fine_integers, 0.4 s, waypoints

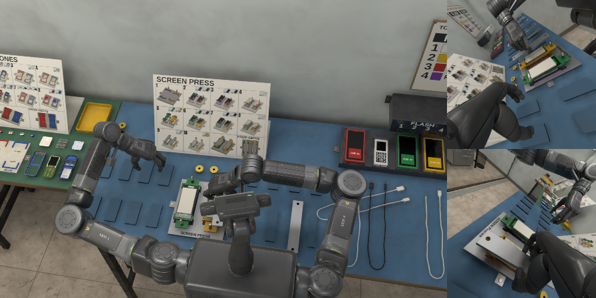R 356 132 71, -2 1 -100, -3 100 1, 20, tips 15 22 107, 17 68 108, 6 45 63, -10 43 56, -22 42 51. L 432 401 100, 0 0 -100, -18 98 0, 60, tips 15 -9 125, 24 -84 125, 7 -84 125, -9 -40 66, -21 -39 59. Base. Camera -490 -128 1635, 55 15 -82, 18 -98 -6
35645,13242,7055,473,-31236,-179,1994,1530,2168,10696,1705,6812,10820,614,4512,6302,-1010,4334,5582,-2177,4175,5070,43191,40147,10038,2820,-31283,17,5974,1549,-936,12457,2380,-8407,12537,678,-8412,12530,-947,-3998,6572,-2149,-3915,5948,0,0,0

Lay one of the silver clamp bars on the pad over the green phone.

35371,23323,6878,323,-31244,-366,476,1470,2396,10533,1818,6129,10534,615,4515,6294,-1022,4361,5560,-2110,4114,5126,43187,40134,10048,2824,-31291,9,5982,1536,-947,12458,2378,-8425,12538,675,-8429,12533,-947,-3997,6579,-2134,-3917,5958,-2,-1,-1
